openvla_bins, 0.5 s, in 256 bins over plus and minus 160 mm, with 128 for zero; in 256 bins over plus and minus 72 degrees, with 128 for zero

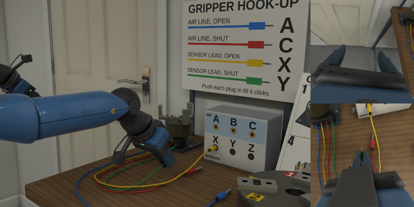R 31 146 878, 45 64 62, 74 13 -66, 10. L -367 5 1106, 53 56 64, 65 22 -73, 94. Base. Camera 1209, -1 -98 -20

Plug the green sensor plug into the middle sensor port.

199 104 124 128 129 128 0 128 128 128 128 128 128 255 128 128 128
